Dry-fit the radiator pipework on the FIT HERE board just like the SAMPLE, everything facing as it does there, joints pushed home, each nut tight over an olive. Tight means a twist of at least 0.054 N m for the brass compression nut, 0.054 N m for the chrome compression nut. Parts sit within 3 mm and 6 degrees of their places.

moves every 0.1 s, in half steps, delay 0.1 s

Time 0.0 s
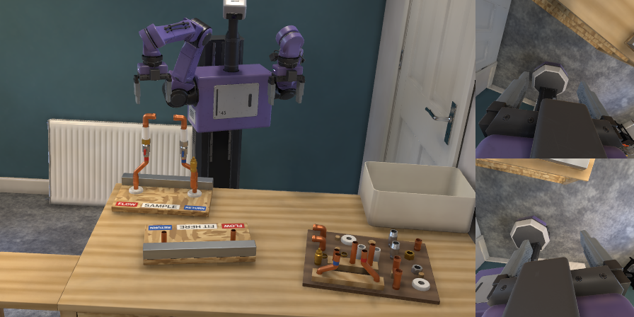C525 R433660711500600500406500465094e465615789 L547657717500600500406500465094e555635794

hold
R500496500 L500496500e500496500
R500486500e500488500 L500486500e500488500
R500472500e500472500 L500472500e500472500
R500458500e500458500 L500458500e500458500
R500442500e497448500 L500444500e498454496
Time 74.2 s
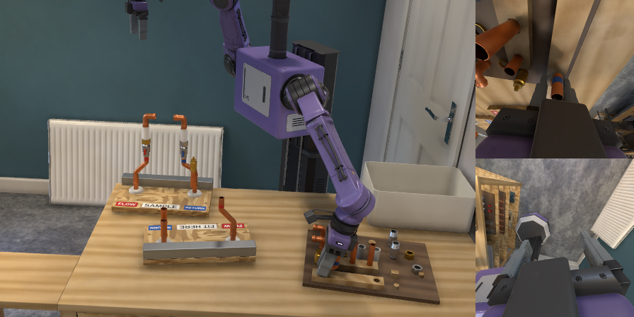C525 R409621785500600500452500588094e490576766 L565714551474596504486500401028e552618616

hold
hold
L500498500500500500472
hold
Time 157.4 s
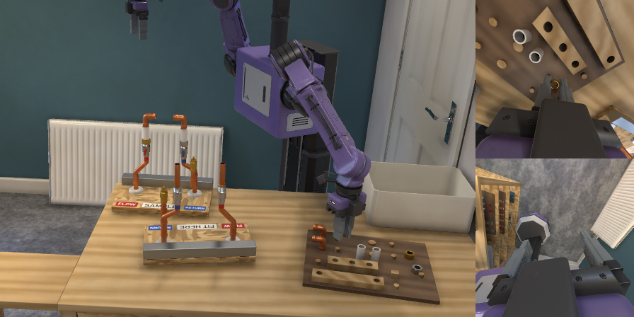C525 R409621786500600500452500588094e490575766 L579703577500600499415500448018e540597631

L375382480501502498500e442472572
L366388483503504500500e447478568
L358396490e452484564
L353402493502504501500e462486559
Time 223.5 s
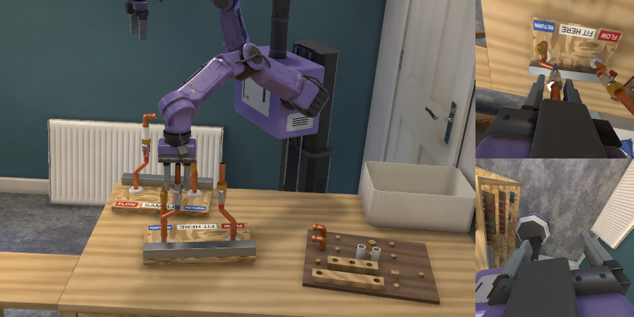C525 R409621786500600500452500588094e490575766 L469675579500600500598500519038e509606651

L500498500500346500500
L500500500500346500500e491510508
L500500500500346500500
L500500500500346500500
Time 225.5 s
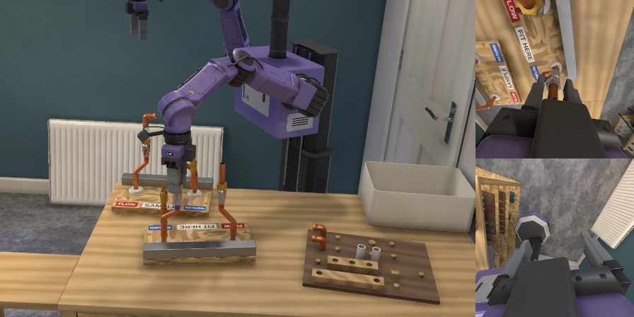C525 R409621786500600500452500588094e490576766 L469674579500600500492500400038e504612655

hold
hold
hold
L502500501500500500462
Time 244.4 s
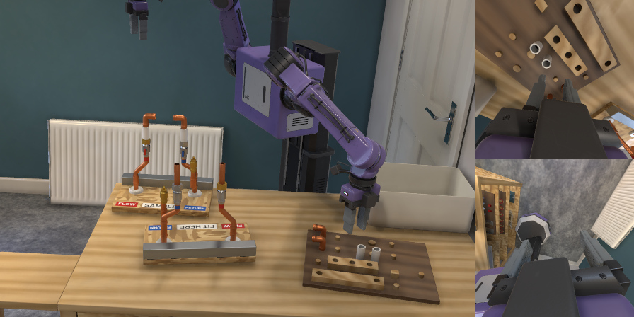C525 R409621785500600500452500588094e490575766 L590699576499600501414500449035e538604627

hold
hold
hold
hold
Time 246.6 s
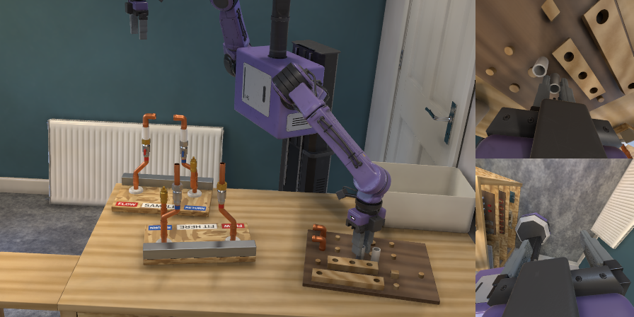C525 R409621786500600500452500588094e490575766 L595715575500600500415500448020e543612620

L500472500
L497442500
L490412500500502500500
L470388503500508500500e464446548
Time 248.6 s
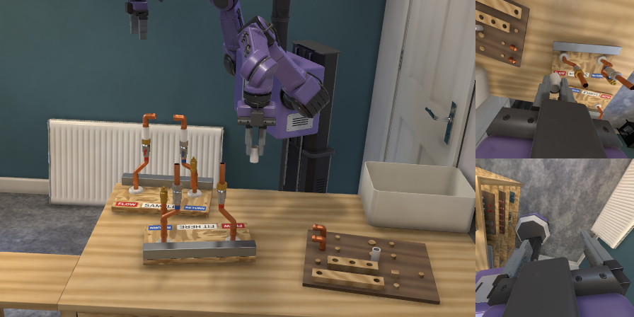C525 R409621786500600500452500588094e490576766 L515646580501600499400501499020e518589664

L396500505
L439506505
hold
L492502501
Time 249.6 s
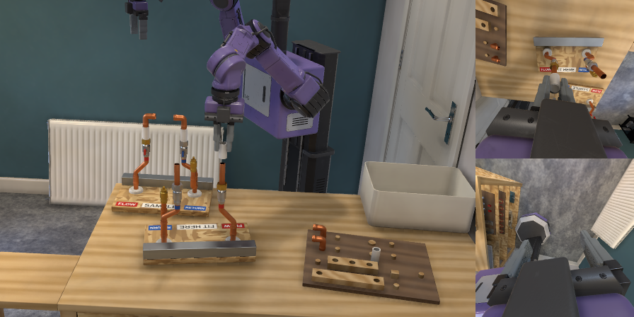C525 R409621786500600500452500588094e490575766 L498646581500600500400500504020e515592663

L500520520
L499524514
L499526504
L500528500
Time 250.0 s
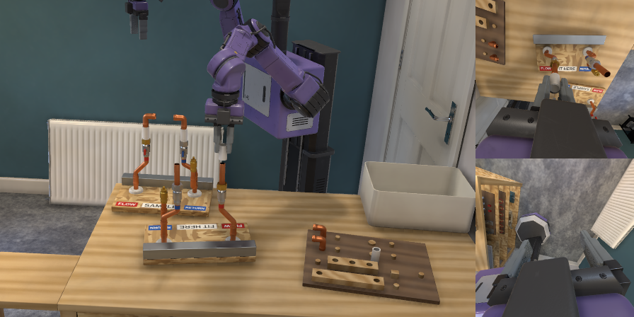C525 R409621786500600500452500588094e490575766 L498649583500600500400500504020e514592666

L501534498
L501542498
L502552501e482522501
L502560501
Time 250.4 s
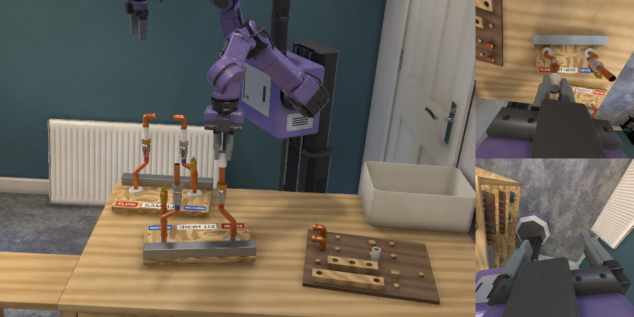C525 R409621786500600500452500588094e490575766 L498654583500600500400500504020e512593666

L502560501
L501554498
L500536500
hold
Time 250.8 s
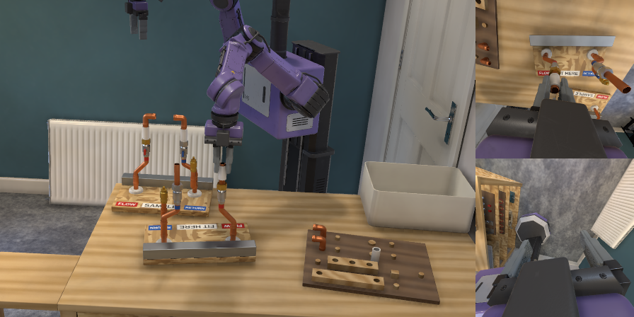C525 R409621786500600500452500588094e490576766 L498664583500600500400500504020e509597666

hold
hold
hold
L500500500500500500515
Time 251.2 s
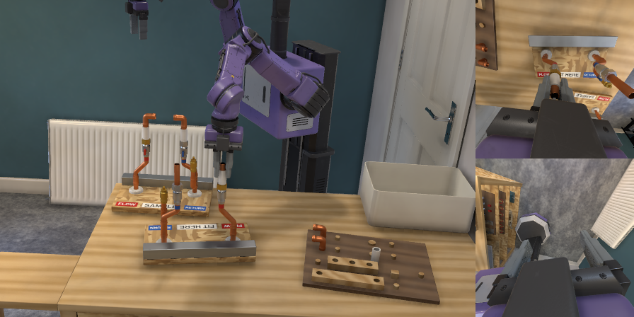C525 R409621786500600500452500588094e490576766 L498666583500600499400500504020e509598666

hold
hold
hold
L500498500
L500488500
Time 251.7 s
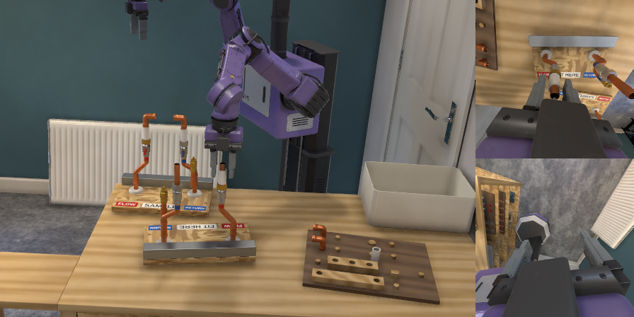C525 R409621786500600500452500588094e490576766 L498666583500600499400500504035e509598666

L500474500
L500444500
L503414500e520474503
L517388497e532464501
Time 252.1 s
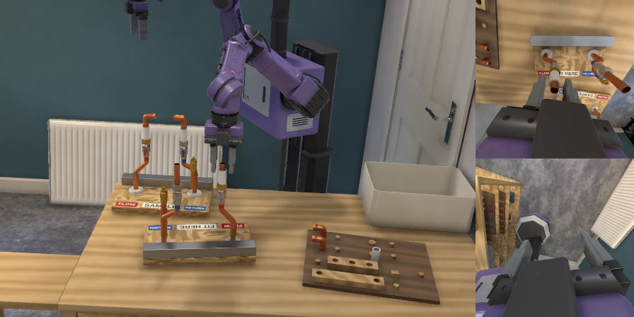C525 R409621786500600500452500588094e490576766 L498659583500600499400500504035e511595666

L538376496500502500500e540458497
L580392492e546456494
L618422488e548460493
L649466483501502498500e542468491
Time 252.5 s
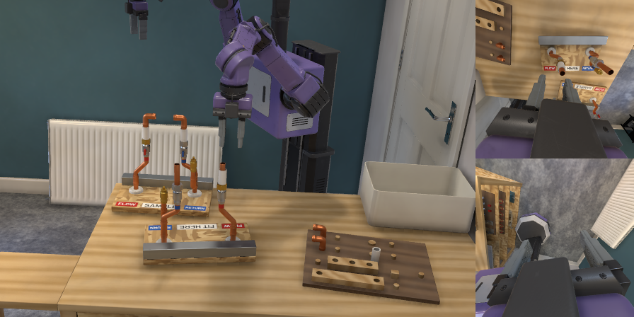C525 R409621786500600500452500588094e490575766 L508641582500600499400500505035e518588666

L660500482501504498500e535476483
L662530483501506498500e528486476
L659548483e525492469
L655564485500504500500e524500461
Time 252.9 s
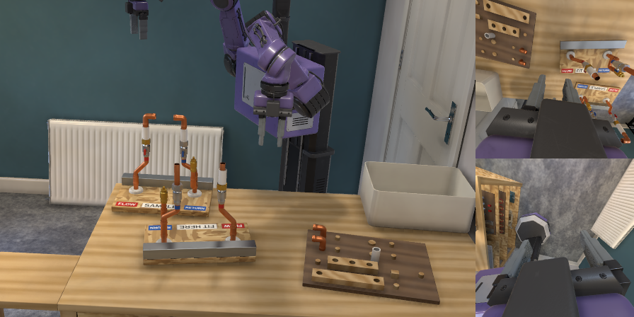C525 R409621786500600500452500588094e490575766 L531642580500600500400500507035e522585664

L651574485500504500500e524504451
L648584485500504497500
L643592484500506497500
L638600485
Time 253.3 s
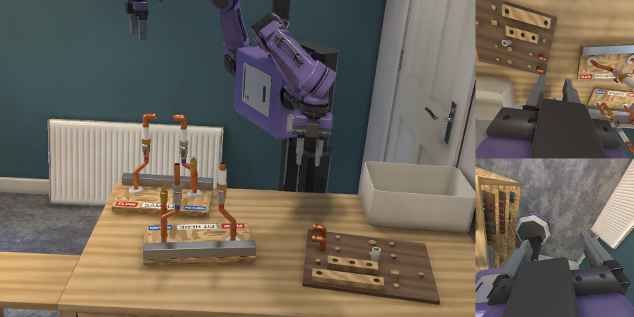C525 R409621786500600500452500588094e490576766 L556653577499600500400499509035e527585656

L632606486498504499500e541524421
L628610488498504499500e543532418
L623616489
L618622488500504497500
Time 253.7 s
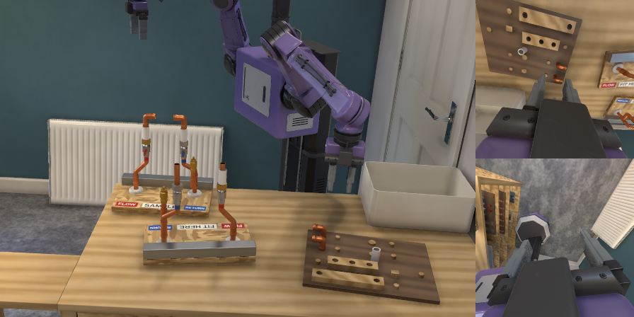C525 R409621786500600500452500588094e490575766 L577670575499600500401499512035e534588644

L613626489500504497500
L606630488e568558418
L597630490e566564424
L579610491498502499500e555560439
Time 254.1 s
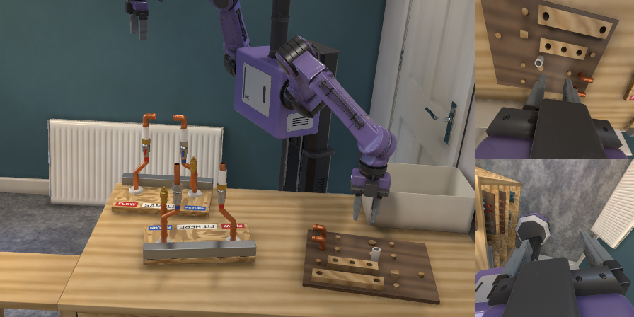C525 R409621786500600500452500588094e490576766 L597694573499600501401499514035e547598627

L556582494e544546458
L532548497
hold
hold
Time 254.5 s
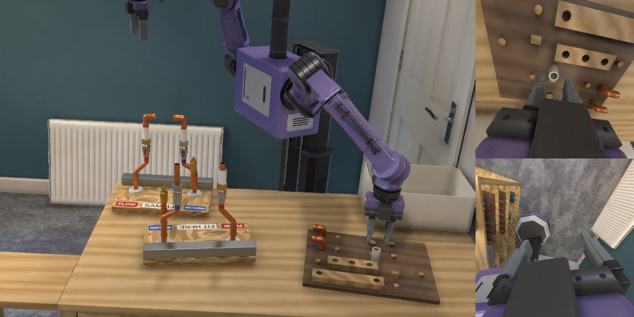C525 R409621785500600500452500588094e490576766 L604704573499600501401499515035e553604622

hold
hold
hold
L500514500
L499528502498500499500
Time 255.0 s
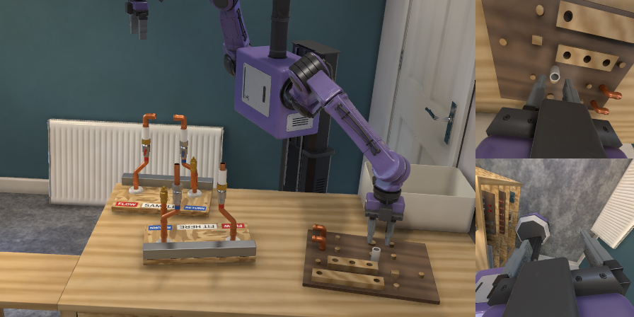C525 R409621786500600500452500588094e490576766 L605704573500600500401500515035e553605622

L499544502
L500552500
L500548500
L500536500
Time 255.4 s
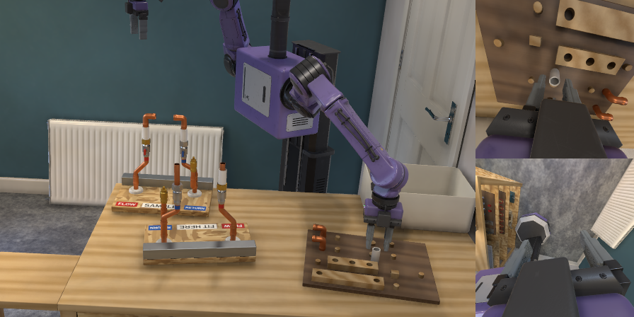C525 R409621786500600500452500588094e490576766 L604710573500600500401500515035e554607620

L500520500
hold
hold
hold
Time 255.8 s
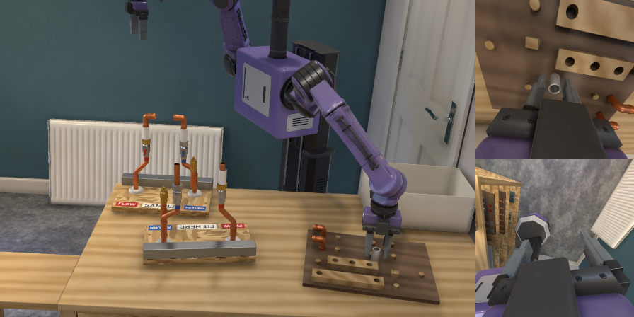C525 R409621786500600500452500588094e490576766 L604715573500600500401500515035e556609619

hold
L500500500500500500465
hold
hold
hold
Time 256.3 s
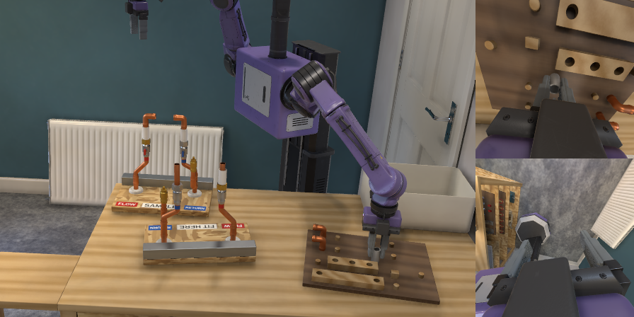C525 R409621786500600500452500588094e490576766 L604715573500600500401500515020e556609619

L492492501
L479482502
L450460500500498500500
L420436498
L394416496e420454551
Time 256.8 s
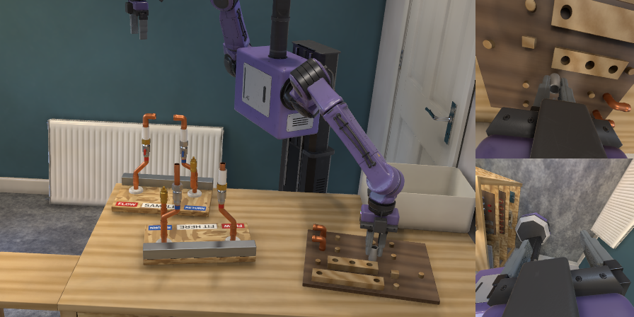C525 R409621785500600500452500588094e490576766 L602713573500600500401500515020e553607620

L378406494502498501500e414454559
L372406492502498501500
L368408490502496501500
L366412490502496501500
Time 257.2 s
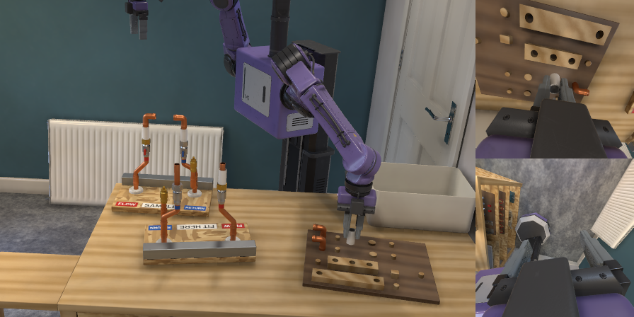C525 R409621786500600500452500588094e490575766 L583698572501600499401501513020e540599629

L363414491502496501500e440476565
L360416491502496501500e445482561
L359420493502496501500e450486558
L359422493500496500500e459488552
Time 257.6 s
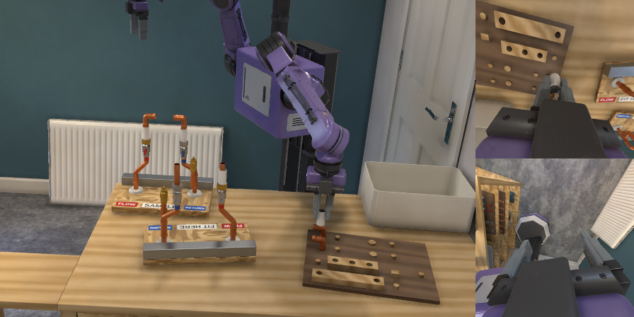C525 R409621786500600500452500588094e490575766 L558683570501600500401501511020e527594642

L356424496502496501500e464490548
L357426499e471494543
L354428502502496501500e474496538
L354430506e476500532
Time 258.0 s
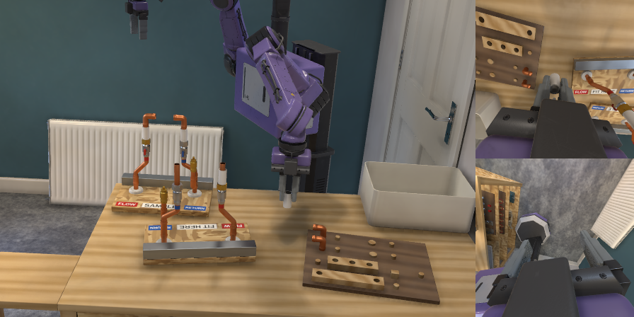C525 R409621786500600500452500588094e490575766 L538672569501600500400501509020e523593648

L354432509500496500500
L353434513500496500500
L352436515499496502500
L351438519
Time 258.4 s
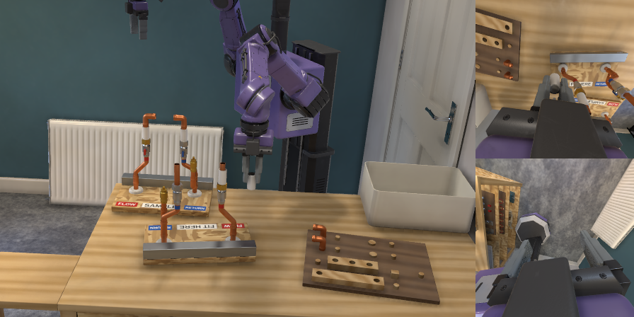C525 R409621786500600500452500588094e490575766 L511659570501600500400501506020e518594653

L352442522500498503500e485518496
L352448525e484528485
L353456528502498501500
L367468526
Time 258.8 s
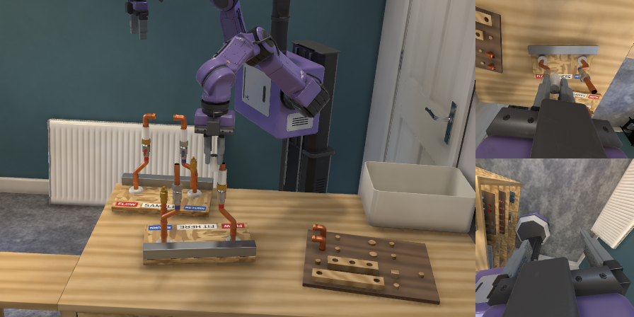C525 R409621786500600500452500588094e490576766 L487650574501600500400501505020e516597652

L394482519
L430492510
L465498504
hold
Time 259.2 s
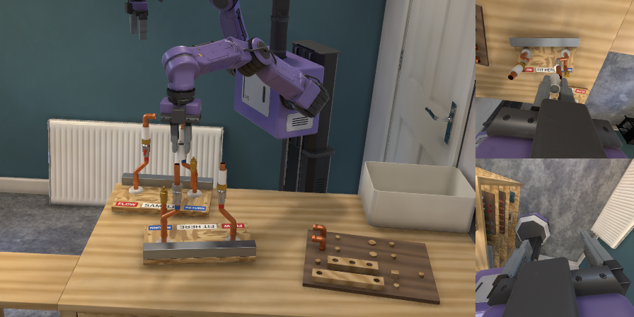C525 R409621786500600500452500588094e490576766 L470646577501600500400501504020e515603646

L498500499499498502500
hold
hold
hold
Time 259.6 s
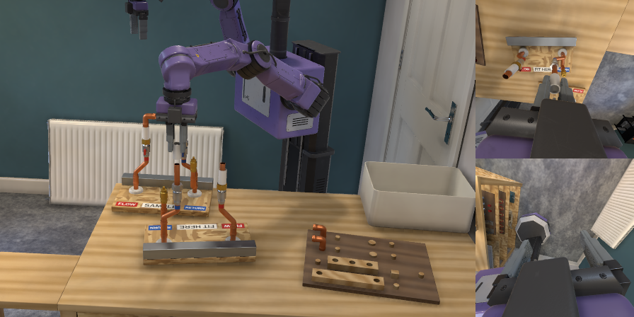C525 R409621786500600500452500588094e490576766 L469646577500600500400500504020e515603646

L498508509
L498514516
L498520516500500497500
L497522510
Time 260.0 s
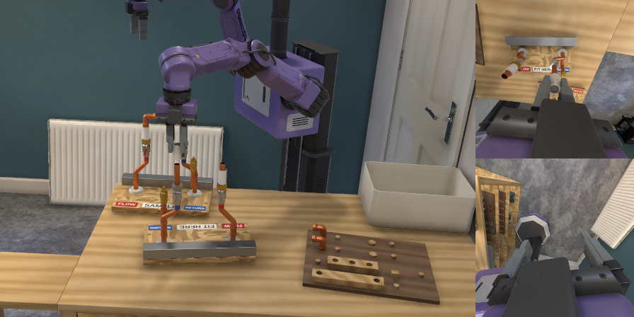C525 R409621785500600500452500588094e490576766 L469647577500600500400500503020e514602648

L499526504
L500528500
L503534500
L502542501
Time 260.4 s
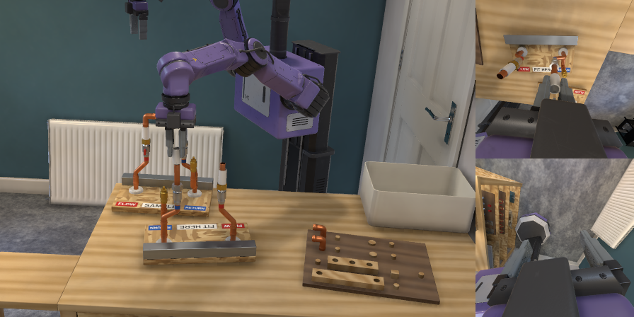C525 R409621786500600500452500588094e490576766 L469651579501600500400501504020e512603650

L502552501
L502560501e479516515
L502560501
L502554501
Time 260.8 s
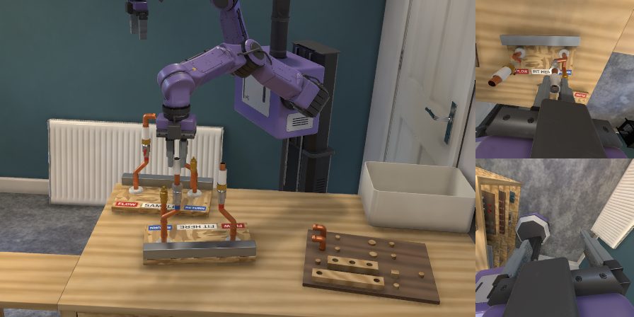C525 R409621786500600500452500588094e490576766 L469659579501600500400501504020e510604652

L502536501
hold
hold
hold
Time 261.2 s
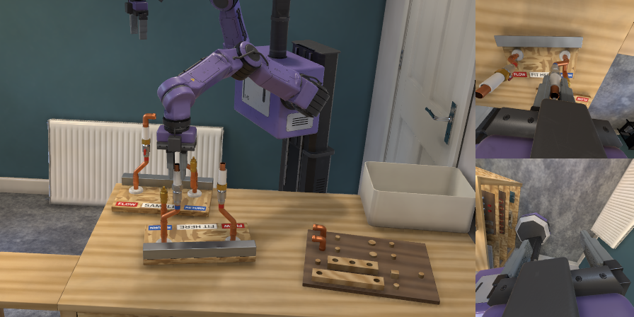C525 R409621786500600500452500588094e490575766 L469666579501600500400501504020e508606653

hold
L500502500500500500513
hold
hold
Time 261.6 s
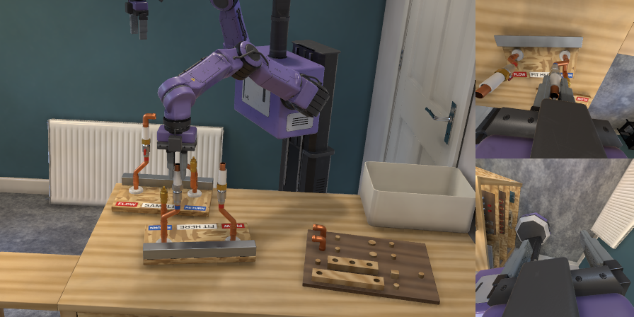C525 R409621786500600500452500588094e490575766 L469666579501600500400501503022e508606653

hold
L500496500
L500488500
L500472500
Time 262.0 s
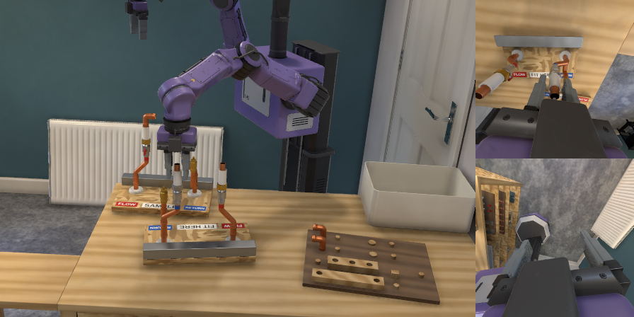C525 R409621786500600500452500588094e490575766 L469666579501600499400501503033e508606653

L500446500
L503416500500502500500
L512390501500508500500
L529378501500518500500e536462492
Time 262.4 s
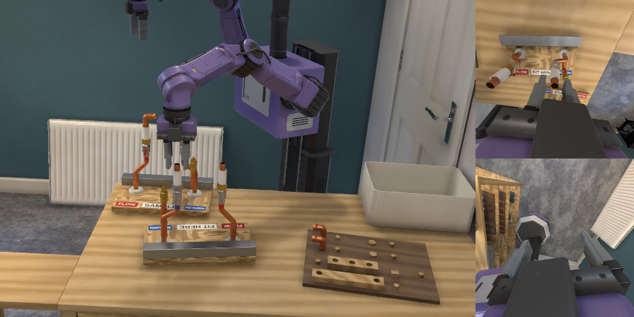C525 R409621786500600500452500588094e490575766 L469657579501600499400501504033e510604652

L569390504500532500500e538444513
L607416507500542500500e539434539
L638456508502552501500e537430557
L653492511501558498500
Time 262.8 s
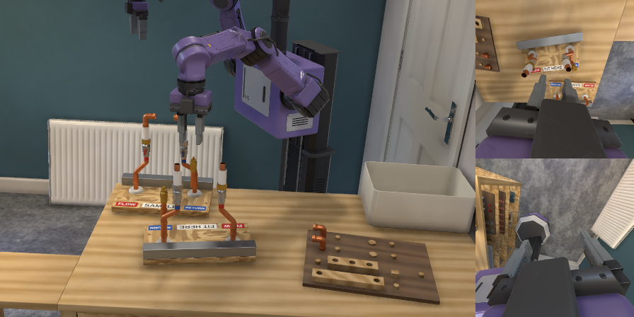C525 R409621785500600500452500588094e490575766 L480640580500600499402501522033e516595654

L657526509501564498500
L657548509501568498500
L651564507501572498500e526470529
L647574509501574498500e524478518
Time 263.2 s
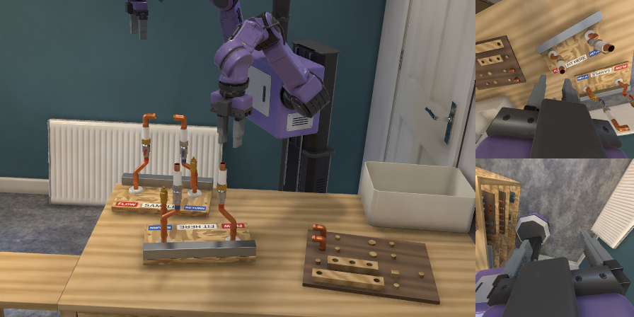C525 R409621786500600500452500588094e490575766 L505644581500600499416500554033e522586663

L642584510500576497500
L637592509500574497500
L633600509500574497500
L628606508500572497500e535490466
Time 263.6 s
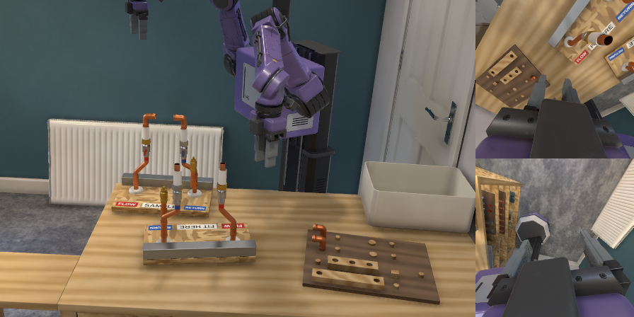C525 R409621786500600500452500588094e490575766 L528657583500600500446500584033e526582665

L623614509500570500500e536496455
L617618507498568499500
L611624508498564499500
L607626507498560499500
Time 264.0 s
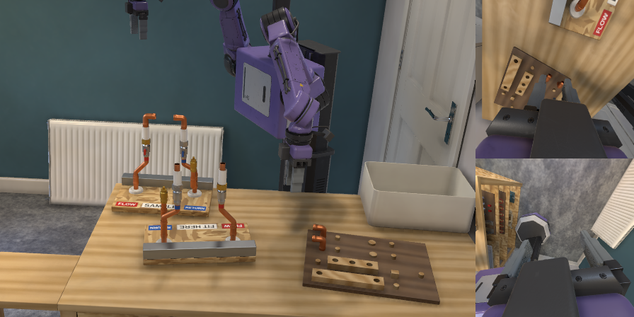C525 R409621786500600500452500588094e490575766 L550678584499600500487500599033e535581655

L600630507500552497500
L592628506500542497500e557530416
L572608506498528499500e545532429
L552582504e532528447
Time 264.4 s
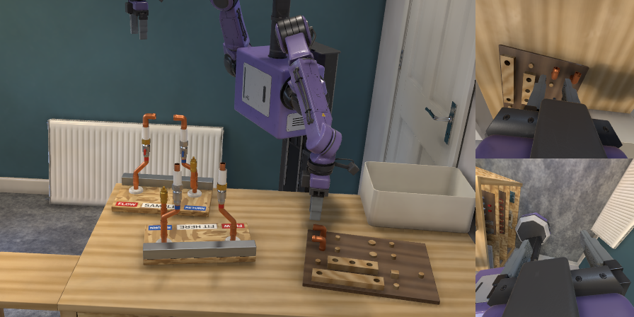C525 R409621786500600500452500588094e490575766 L564696585499600500511500599033e543583645

L530548503e518518469
Le508508486
hold
hold
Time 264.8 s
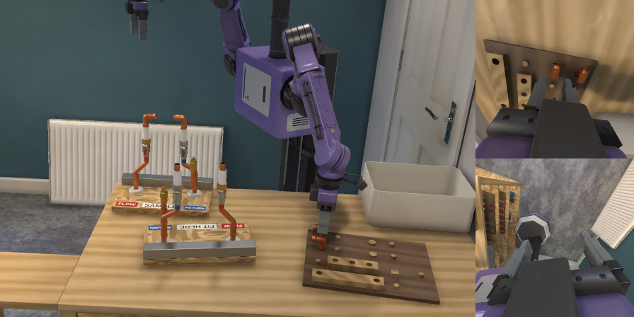C525 R409621786500600500452500588094e490575766 L569704585499600500515500599033e547587638

hold
L500518500501500498500
L500538500
L500558500
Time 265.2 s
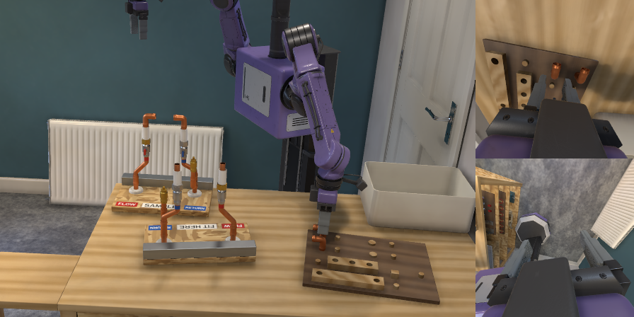C525 R409621786500600500452500588094e490575766 L569705585500600500515500599033e547587638

L500568500
L500560500
L500544500
L500524500
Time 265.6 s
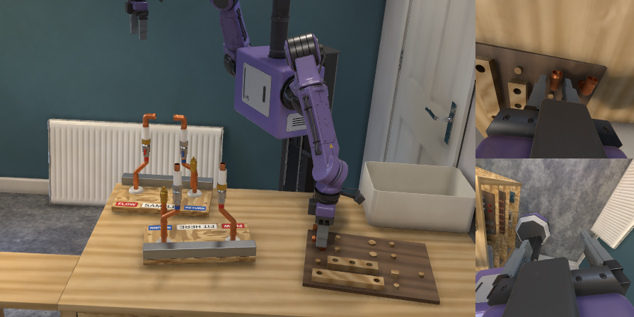C525 R409621785500600500452500588094e490575766 L569715585500600500515500599033e549592632

hold
hold
hold
L500500500500500500467
hold
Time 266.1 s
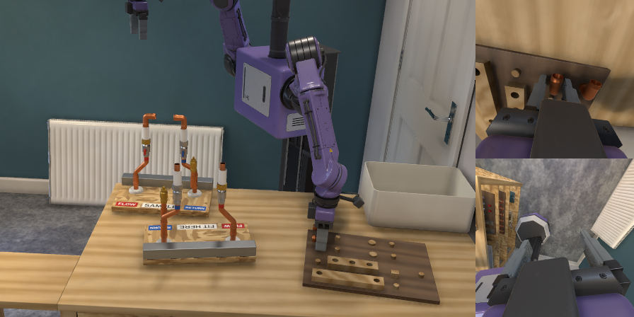C525 R409621786500600500452500588094e490575766 L569717585500600500515500599033e550594630

hold
hold
L500498500
L500488500
L500474500
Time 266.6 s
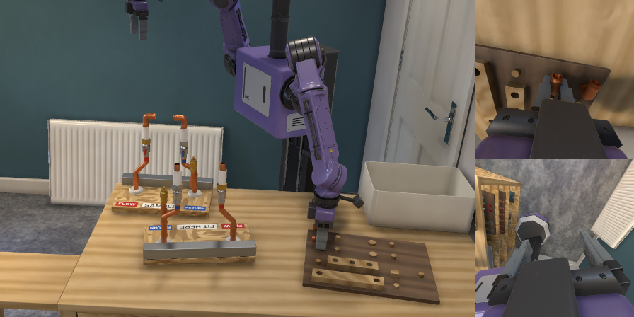C525 R409621786500600500452500588094e490575766 L569717585500600500515500599019e550594630

L497446500
L492418501e478460551
L476392499500496500500e464452568
L456376499500492500500e453450580
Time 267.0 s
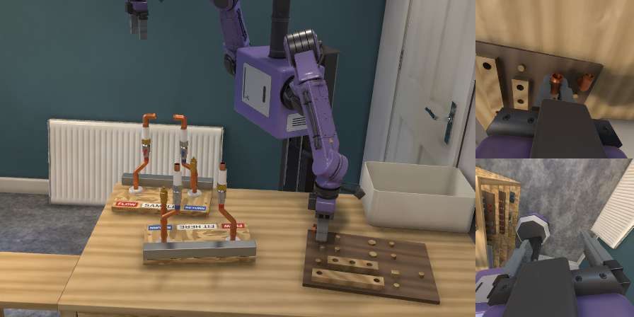C525 R409621785500600500452500588094e490576766 L568708585500600500515500599019e548590634

L434368498500488500500e450454588
L418366499500488500500e449462589
L404370499502486501500e451472586
L394374499502484501500
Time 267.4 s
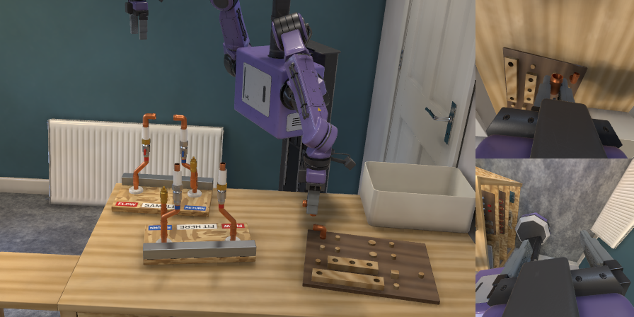C525 R409621786500600500452500588094e490575766 L556684585500600499508501600019e538581652

L387382498502484501500
L381386496503484500500
L375394497502484501500
L369400495502484501500e468506533
